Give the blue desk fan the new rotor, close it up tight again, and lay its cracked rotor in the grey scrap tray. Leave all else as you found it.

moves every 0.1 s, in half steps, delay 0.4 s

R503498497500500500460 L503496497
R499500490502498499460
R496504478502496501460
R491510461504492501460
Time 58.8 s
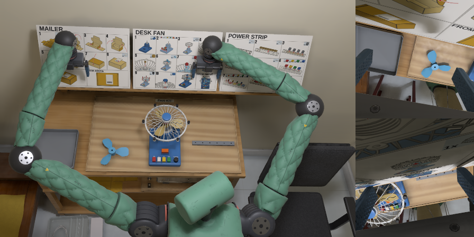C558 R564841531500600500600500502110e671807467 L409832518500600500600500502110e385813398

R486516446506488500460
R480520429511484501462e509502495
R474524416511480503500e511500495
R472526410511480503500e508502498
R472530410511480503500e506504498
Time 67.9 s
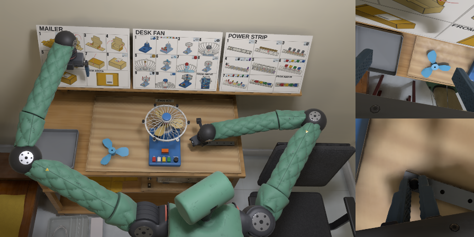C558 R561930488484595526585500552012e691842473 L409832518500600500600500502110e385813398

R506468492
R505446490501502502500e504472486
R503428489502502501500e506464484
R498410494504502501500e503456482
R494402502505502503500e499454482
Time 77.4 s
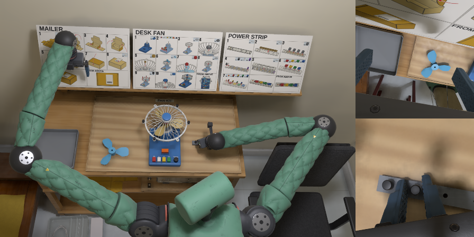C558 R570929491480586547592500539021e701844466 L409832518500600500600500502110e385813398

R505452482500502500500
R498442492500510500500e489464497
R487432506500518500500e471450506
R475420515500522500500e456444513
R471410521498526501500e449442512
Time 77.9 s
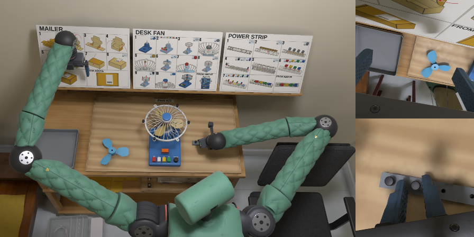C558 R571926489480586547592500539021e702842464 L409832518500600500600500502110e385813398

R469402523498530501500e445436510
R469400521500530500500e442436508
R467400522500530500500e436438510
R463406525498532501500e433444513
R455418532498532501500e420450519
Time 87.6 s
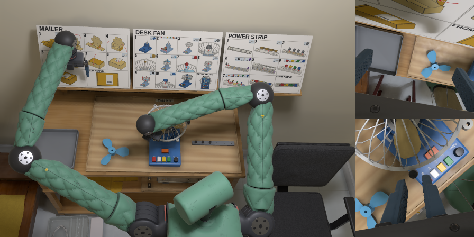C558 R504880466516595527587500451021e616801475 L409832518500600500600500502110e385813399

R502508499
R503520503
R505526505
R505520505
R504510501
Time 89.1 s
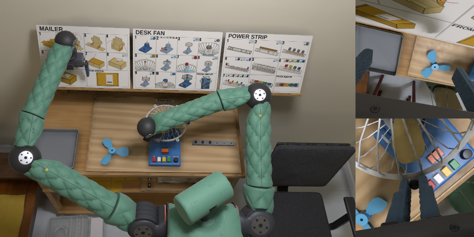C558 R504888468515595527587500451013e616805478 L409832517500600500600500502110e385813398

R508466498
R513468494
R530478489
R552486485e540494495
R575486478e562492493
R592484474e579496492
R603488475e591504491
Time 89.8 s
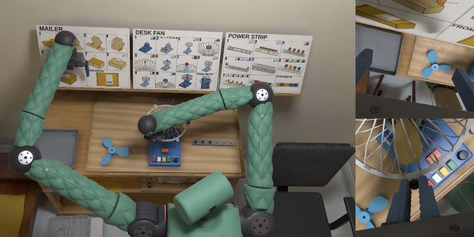C558 R505883468515595527587500451012e618803477 L409832517500600500600500502110e385813398

R610496479e601512488
R612510491e603522489
R606524507e600532492
R600538521e595544498
R592548532e589552499
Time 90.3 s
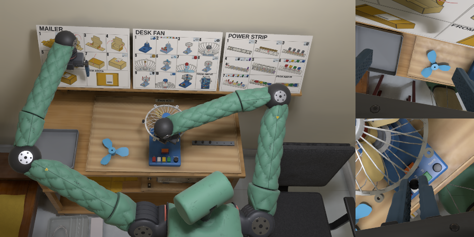C558 R525880463515595528588501452012e638800474 L409832517500600500600500502110e385813398

R586556540e585558499
R582558541e580558496
R582558541e579560492
R583558543e580560488
R581558543e577562484
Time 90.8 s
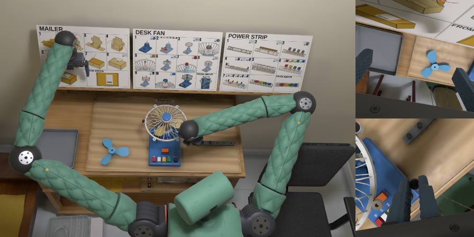C558 R553888467515595527587500452012e666808470 L409832518500600500600500502110e385813398

R579556544e574562481
R576556541e567558479
R571556536e558552479
R556558528e542548488
R534556517e521542500
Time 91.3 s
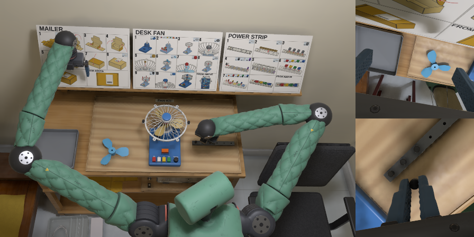C558 R575905479515595527587500452012e689824466 L409832517500600500600500502110e385813398

R519548507e507536509
R507532502e499522511
R501514498
hold
R501498498
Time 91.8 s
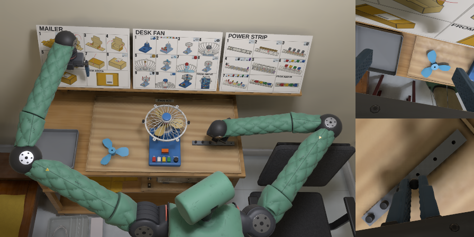C558 R590921488515595527587500451012e703836462 L409832517500600500600500502110e384813398

hold
hold
hold
hold
R499500498
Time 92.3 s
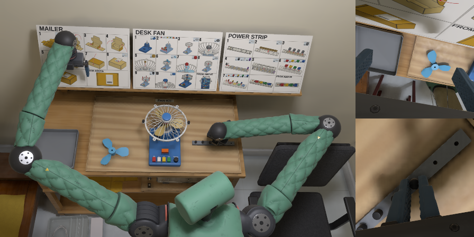C558 R591926489515595527587500451012e703839462 L409832517500600500600500502110e384813398

R502508499
R502514499
R501516498
R501514498
R501508498
hold
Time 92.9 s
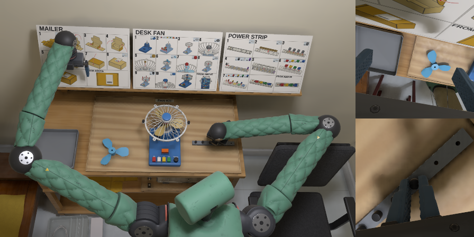C558 R591927489515595527587500451012e703839463 L409832517500600500600500502110e384813398

hold
R502498499500500500510
R502498499500500500509
hold
hold
R501490496
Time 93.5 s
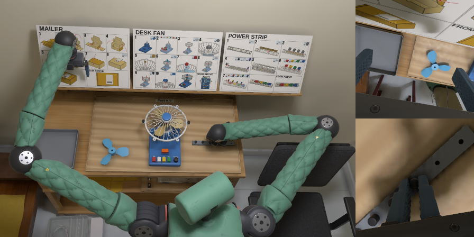C558 R591930489515595527587500451012e703841464 L409832517500600500600500502110e384813398

R500476492
R492460488501502502500
R482448488501504502500e480470504
R469438492500510500500
R454432499500516500500
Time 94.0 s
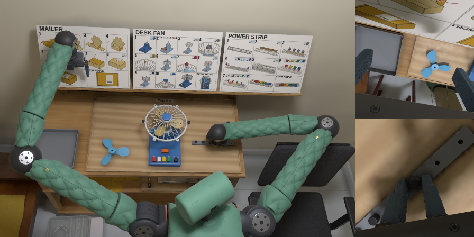C558 R591929489515595527587500451021e703841464 L409832518500600500600500502110e384813398

R440426503500522500500
R435424504500524500500e421448531
R432420503500524500500
R432418503500524500500
R432418503500524500500
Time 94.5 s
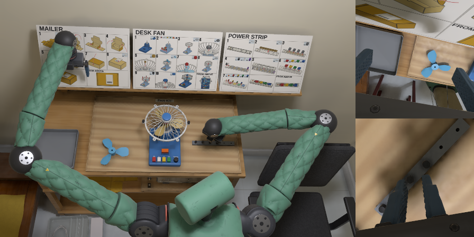C558 R584916487517595526584500445021e697832465 L409832517500600500600500502110e384813398

R432418503500524500500e421452516
R432420503500524500500e420452512
R430420503500524500500e418454511
R426426504501524502500e414462512
R420434504501526502500e408466512
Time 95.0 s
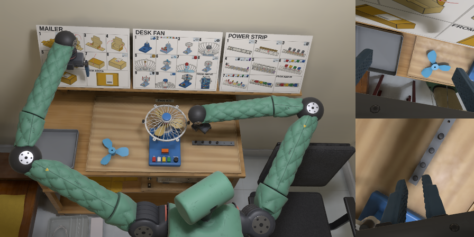C558 R563893488523595521568500426021e677818471 L409832518500600500600500502110e385813398

R414446504500526500500e398470513
R406456504500528500500e388476516
R404472505500528500500e388488517
R398482506502526499500e382494517
R400498506502526501500e382504515
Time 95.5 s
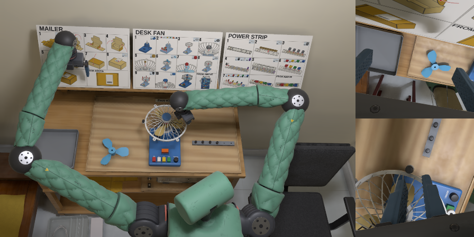C558 R545875490526595516551500414021e655804472 L409832517500600500600500502110e385813398

R397508505501526502500e380512516
R402516505501524502500e384520515
R400518506502522501500e383524513
R407518504501522502500e390528509
R422518504500520500500
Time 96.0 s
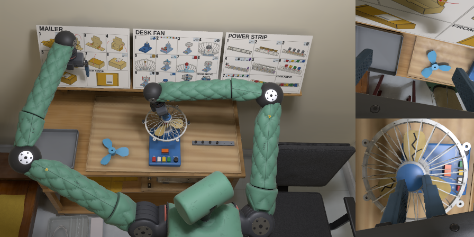C558 R515869491530595508525500403021e626799474 L409832518500600500600500502110e385813398

R447524503500514500500
R469532501501508502500
R490534501502506501500
R502530499
R505520496501500502500
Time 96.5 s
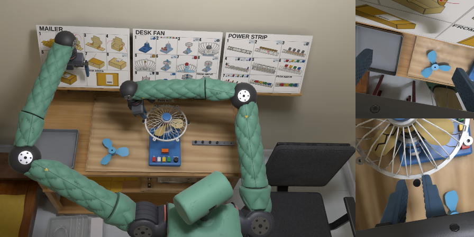C558 R490875493532595501505499400021e600803475 L409832518500600500600500502110e385813398

hold
hold
hold
hold
R508510498
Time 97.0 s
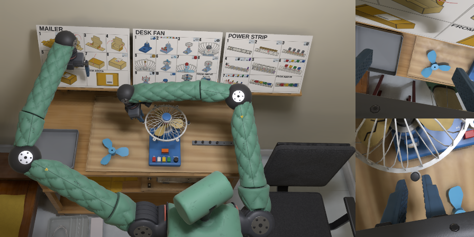C558 R488883493531595500501500400021e595807477 L409832518500600500600500502110e385813398

R512522499
R512526499
R510520497
R507510496
hold
hold
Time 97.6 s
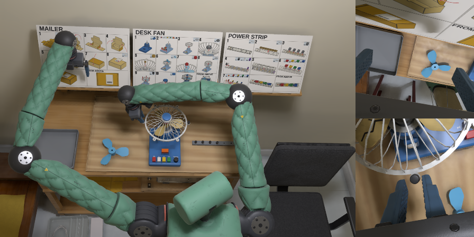C558 R489885493531595500501500400021e596808478 L409832517500600500600500502110e385813398

R502498499500502500479
R502498499
R501498498500500500500
hold
hold
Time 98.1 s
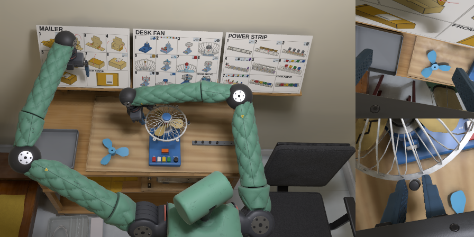C558 R490888493531595501501500400021e597809478 L409832517500600500600500502110e385813398

hold
R501484498
R503472497
R508458498e494490493
R514452498
R528446496
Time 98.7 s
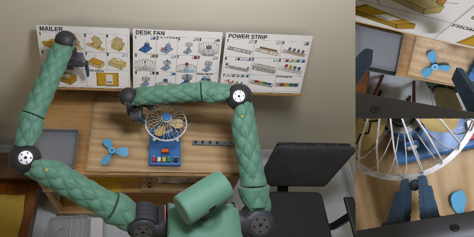C558 R490889493531595500501500400012e597809478 L409832518500600500600500502110e385813398

R543440496
R557436496
R571442494
R586458494e567484493
R596476493e576488495
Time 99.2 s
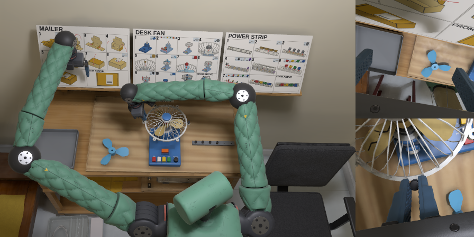C558 R492879493531595501501500400012e600804476 L409831517500600500600500502110e385813398

R604490491e584498497
R608496492e588504496
R610496493e591508492
R612496493e593508490
R612498493e592512488
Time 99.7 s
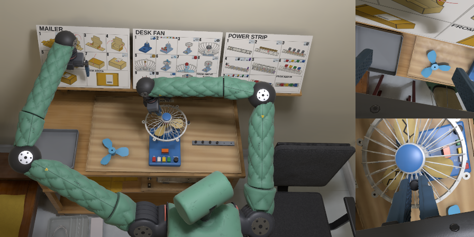C558 R512867492530595501501500400012e620797473 L409832517500600500600500502110e385813398

R610496491e591514484
R610496491e592518480
R610498493e591520476
R610502493e592522474
R609506494e588526473
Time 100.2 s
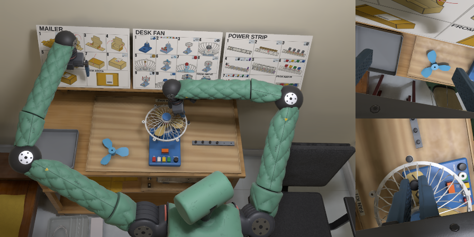C558 R541867491530595501501500400012e649797469 L409832518500600500600500502110e385813398

R606518492e586532473
R602534492e583540476
R588554494e569546486
R576572495e559552494
R559588496e542554502
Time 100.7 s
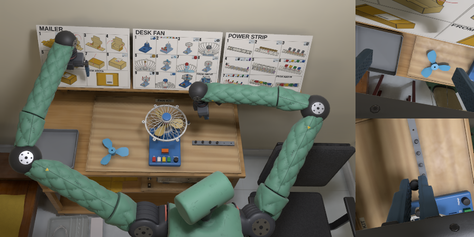C558 R571868490530595500501500400012e676801460 L409832517500600500600500502110e385813398

R546598495e531558512
R534600496e520552517
R528604496
R524604497
R522602498e507556525
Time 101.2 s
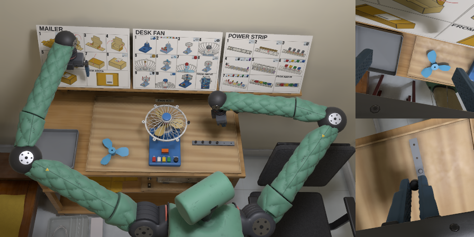C558 R591882489531595500501500400012e696813455 L409832517500600500600500502110e385813398

R516588498e500544523
R512576497e496540522
R505554496
R503532497
R501516498
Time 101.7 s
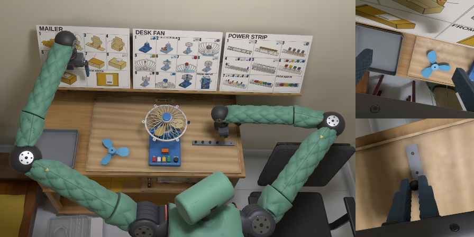C558 R600912489531595500501500400012e701827459 L409832518500600500600500502110e385813398

hold
hold
hold
R502498499
R502500501
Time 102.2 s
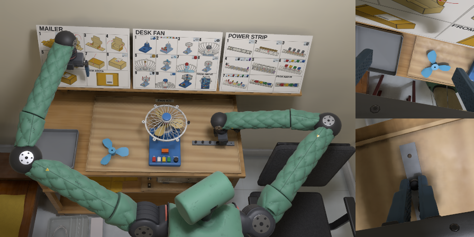C558 R601926489531595500501500400012e701833462 L409832518500600500600500502110e385813398

R502508499
R501514498
R501516498
R502514499
hold
hold
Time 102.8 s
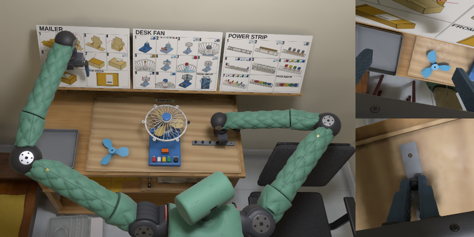C558 R601927489531595500501500400012e701834462 L409832518500600500600500502110e385813398

R501498498
hold
R501498498500500500510
hold
hold
hold
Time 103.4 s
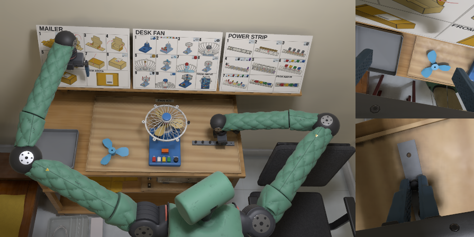C558 R601930489531595500501500400012e701836463 L409832518500600500600500502110e385813398

R501494498
R498482499
R491468498
R477448500e475468507
R463434500
R447420503
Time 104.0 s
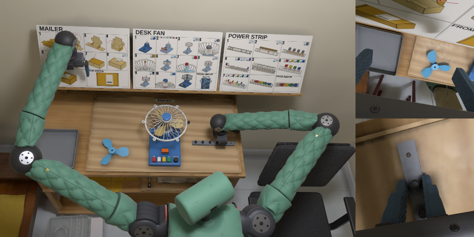C558 R601930489531595500501500400022e701836463 L409832518500600500600500502110e385813398

R438418503499500498500
R433414507
R431418505e429452522
R429420506502500499500
R424420505501500498500
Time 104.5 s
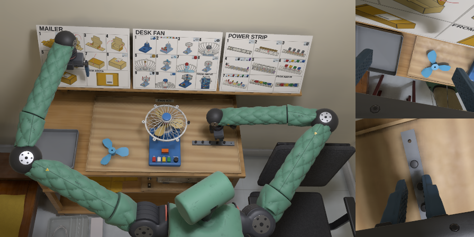C558 R593916489531595500501500400022e694827464 L409832517500600500600500502110e384813398

R422426504
R417432507e413468523
R415440508e409470522
R417448507499500498500e409476522
R430458503e421484521
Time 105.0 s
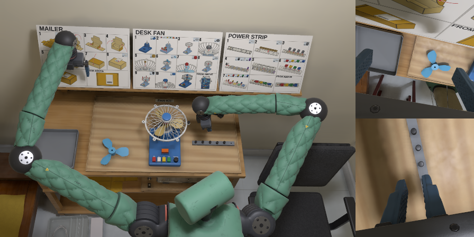C558 R573894491533594501501500400022e677814469 L409832517500600500600500502110e384813398

R447472503e436492516
R468492503e456504515
R484508501e471514517
R498520499
R506522498
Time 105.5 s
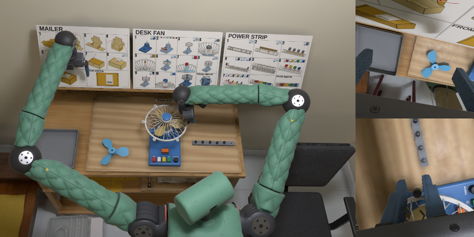C558 R553880493534594500501500400022e655805472 L409832518500600500600500502110e385813398

R508514498
hold
hold
hold
R506510498
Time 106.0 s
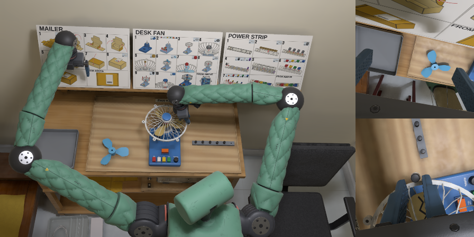C558 R546882494534594500501500400022e651806474 L409832518500600500600500502110e385813398

R510522497
R512526499
R512522499
R508514498
hold
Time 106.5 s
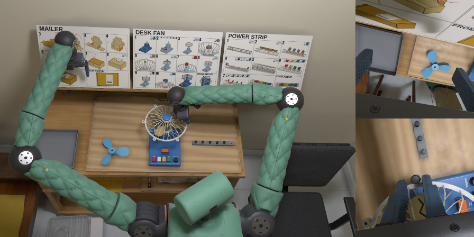C558 R547883494534594500501500400022e651807475 L409832517500600500600500502110e385813398

hold
R501496498502500499479
hold
R501496498500500500500
hold
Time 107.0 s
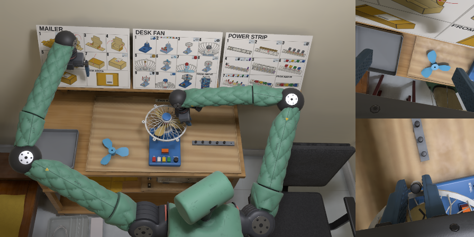C558 R549889494534594500501500400022e653809476 L409832518500600500600500502110e385813398

hold
hold
R501486498
R503476497
R505468496
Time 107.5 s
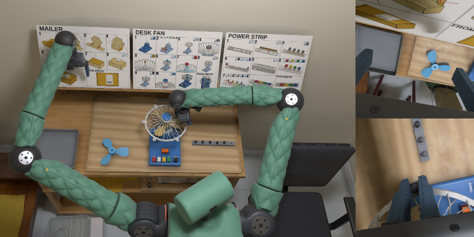C558 R549888494534594500501500400012e652809476 L409832518500600500600500502110e385813398

R512472497e499492496
R524494495e508500498
R538514495
R559530496
R573536494
R585542490e568532491
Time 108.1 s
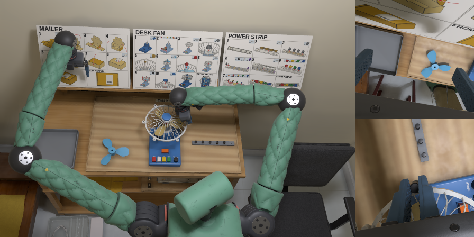C558 R549884494534594501501500400012e654807474 L409832517500600500600500502110e385813398

R592546488e571532486
R592546488e572536483
R589548491e572538482
R591548491e573542479
R593546490e574540475
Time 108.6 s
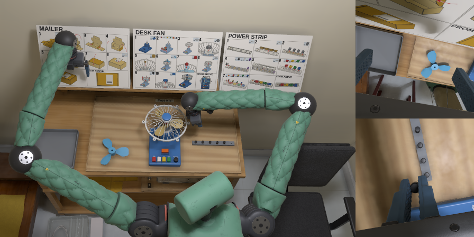C558 R565892493534594501501500400012e669812471 L409832518500600500600500502110e385813398

R593546490e573542471
R591548491e570546469
R583546491e562542470
R573544492e552538472
R554548493e535536486
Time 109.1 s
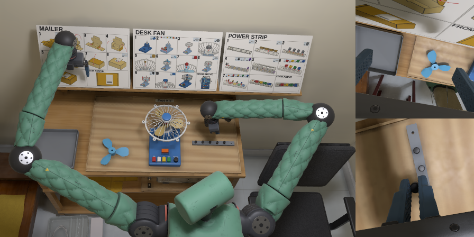C558 R590906491534594501501500400012e691821464 L409832518500600500600500502110e385813398

R534550496e515536502
R516542498e503526510
R508530498e497518511
R501512498
R501502498
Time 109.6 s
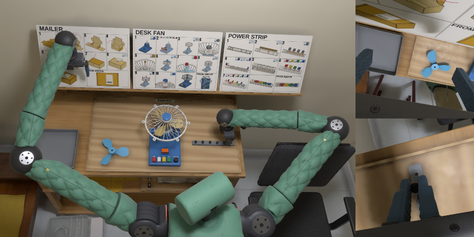C558 R609917489534594500501500400012e707831455 L409832517500600500600500502110e384813398

hold
hold
R502498499
R502502499
R502508499
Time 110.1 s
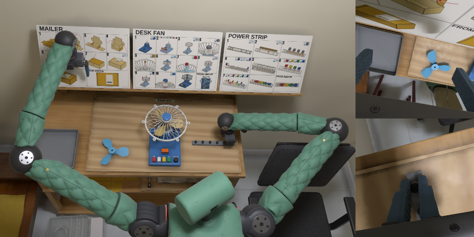C558 R612926489534594500501500400012e708834456 L409832518500600500600500502110e384813398

R501514498
R501516498
R501514498
R502508499
hold
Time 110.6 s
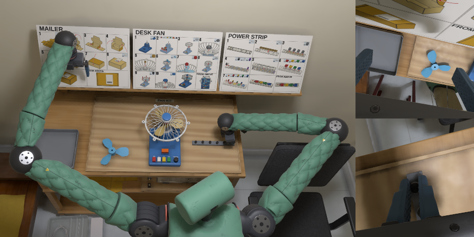C558 R612927489534594500501500400012e708835456 L409832518500600500600500502110e384813398

hold
R501498498500500500510
R501498498500500500509
hold
hold
R499490498
